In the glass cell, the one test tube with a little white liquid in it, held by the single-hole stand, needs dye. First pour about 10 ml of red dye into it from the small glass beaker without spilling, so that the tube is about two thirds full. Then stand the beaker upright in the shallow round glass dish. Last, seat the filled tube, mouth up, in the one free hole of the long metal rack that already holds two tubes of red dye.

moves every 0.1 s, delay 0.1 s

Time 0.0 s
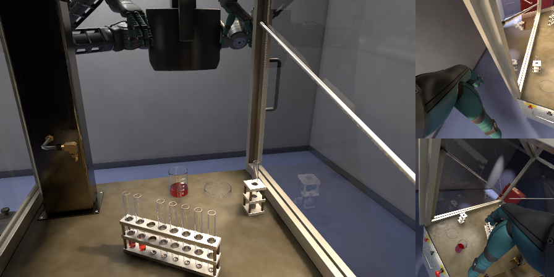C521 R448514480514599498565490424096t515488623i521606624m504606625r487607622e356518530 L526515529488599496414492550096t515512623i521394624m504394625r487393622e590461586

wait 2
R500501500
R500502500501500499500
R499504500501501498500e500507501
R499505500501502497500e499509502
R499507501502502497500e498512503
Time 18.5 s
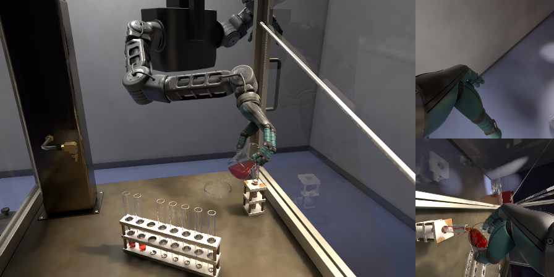C521 R527581420462582457575500434051t515514624i521580625m504580625r487574621e443549492 L558515565491599491400492503096t515512623i521394624m504394625r487393622e587461646

R499502498506500495500e495498498
R499501499504500496500
R499501499503500498500
hold
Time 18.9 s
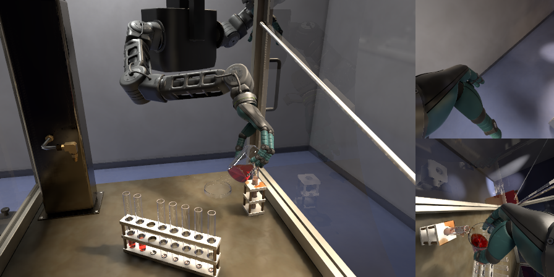C521 R526582420467587463575500434051t515514624i521580625m504580625r487574621e442549491 L558515565491599491400492503096t515512623i521394624m504394625r487393622e587461646

R500500500
hold
hold
hold
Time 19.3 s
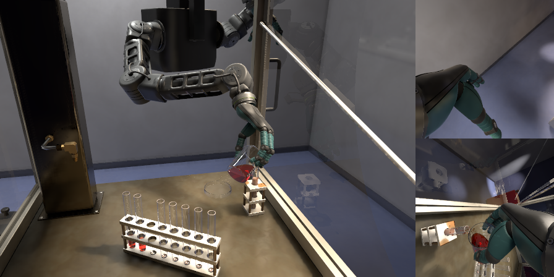C521 R526582420468588464575501434051t515514624i521580625m504580625r487574621e442549491 L558515565491599491400492503096t515512623i521394624m504394625r487393622e587461646

hold
hold
hold
hold
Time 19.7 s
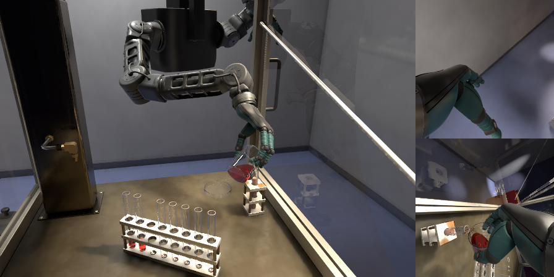C521 R526582420468588464575501434051t515514624i521580625m504580625r487574621e442549491 L558515565491599491400492503096t515512623i521394624m504394625r487393622e587461646

hold
R499499499503500497500
R499499498506500494500
R497498497510500492500
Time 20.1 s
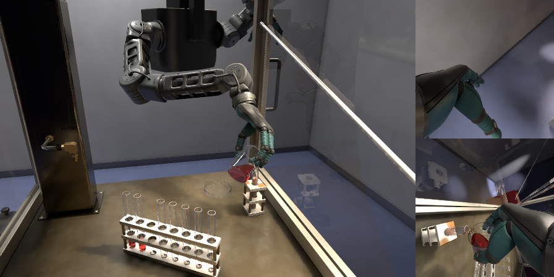C521 R526581420470589467575500434051t515514624i521580625m504580625r487574621e441549491 L558515565491599491400492503096t515512623i521394624m504394625r487393622e587461646

R497498497512500490500
R496498495513500489500
R496499494513500489500
R494499493513500488500
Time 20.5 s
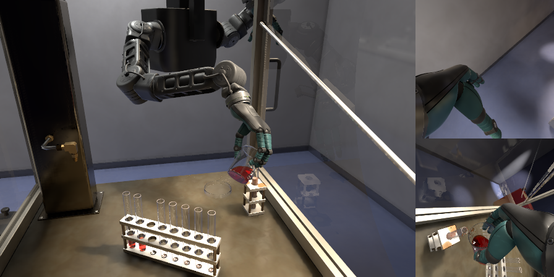C521 R525581419483597483575501434051t515514624i521580625m504580625r487574621e440548490 L558515565491599491400492503096t515512623i521394624m504394625r487393622e587461646

R493500492513500488500t504543485r501496500
R491501490513501489500
R491501489513500489500
R490501488513500488500
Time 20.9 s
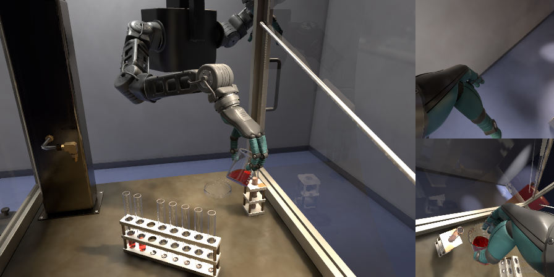C521 R523582416499600501575501434051t516514624i521580625m504580625r488574622e439548490 L558515565491599491400492503096t515512623i521394624m504394625r487393622e587461646

R489502487513500489500
R489502487513500489500
R490502489513500489500
R489504494513500489500
